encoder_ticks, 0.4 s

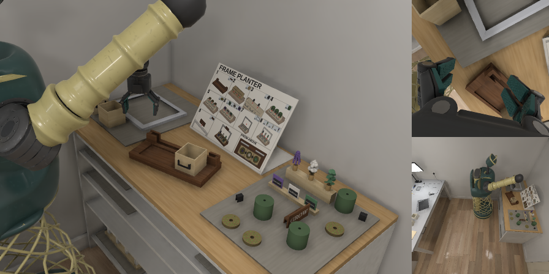R joints 131 15 53 120 -61 -54 34, 555 54 143, 0 -1 -100, 74 -67 1, 102. Torso joints 631. Base. Camera -157 -1192 915, 55 65 -53, 78 -62 4
3539,2223,2649,3417,1350,1431,2435,102,631,0,0,2048

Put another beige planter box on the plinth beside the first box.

3556,2087,2670,3345,1439,1471,2706,102,630,0,0,2048
